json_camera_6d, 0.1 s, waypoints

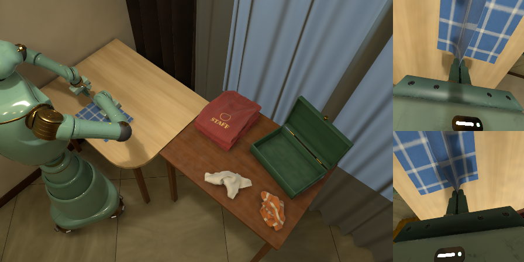R -460 -81 1822, 11 40 91, 65 -72 24, 2. L -661 -223 1909, 11 41 91, -65 72 -25, 2. Base. Camera 1615, 2 -54 -84
{"right": {"position": [-0.460, -0.081, 1.822], "rotation": [-0.752, -0.566, 0.339, 0.651, -0.721, 0.239], "gripper": 0.002}, "left": {"position": [-0.661, -0.223, 1.909], "rotation": [0.756, 0.559, -0.340, -0.645, 0.723, -0.247], "gripper": 0.002}, "base": [0.000, 0.000, 0.000]}

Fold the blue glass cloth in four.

{"right": {"position": [-0.485, -0.039, 1.837], "rotation": [-0.752, -0.567, 0.337, 0.647, -0.733, 0.210], "gripper": 0.001}, "left": {"position": [-0.686, -0.181, 1.923], "rotation": [0.756, 0.560, -0.338, -0.642, 0.735, -0.219], "gripper": 0.000}, "base": [0.000, 0.000, 0.000]}
